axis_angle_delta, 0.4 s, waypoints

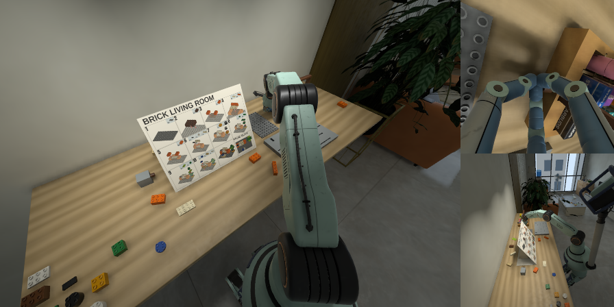R 569 -525 976, 26 -42 -87, -15 -91 39, 0, tips 0 -8 147, 7 3 147, -7 2 147. Base. Head -36 49. Camera 35 165 1529, 53 -39 -75, -59 -80 0

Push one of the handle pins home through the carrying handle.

position: 0.0 1.2 0.5; rotation: -0.99 -0.05 -0.16 0.2; thumb: 0.0 0.5 -0.3; index: -0.6 -0.1 -0.3; middle: 0.5 0.0 -0.3
base: 0.0 0.0 0.0
head: 0.1 0.0
